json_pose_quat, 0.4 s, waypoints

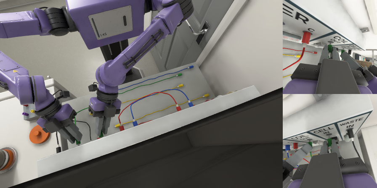R 601 -271 256, 65 14 -75, -2 -98 -21, 14. L 608 -180 255, 63 -47 -62, -3 -81 59, 14. Base. Camera 717 -67 776, -34 13 -93, 34 94 0
{"right": {"position": [0.601, -0.271, 0.256], "rotation": [0.094, -0.934, 0.047, -0.342], "gripper": 0.014}, "left": {"position": [0.608, -0.180, 0.255], "rotation": [0.297, 0.895, 0.092, 0.320], "gripper": 0.014}, "base": [0.000, 0.000, 0.000]}

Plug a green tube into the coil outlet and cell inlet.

{"right": {"position": [0.595, -0.270, 0.260], "rotation": [0.094, -0.933, 0.046, -0.345], "gripper": 0.008}, "left": {"position": [0.639, -0.177, 0.252], "rotation": [0.295, 0.891, 0.098, 0.332], "gripper": 0.009}}
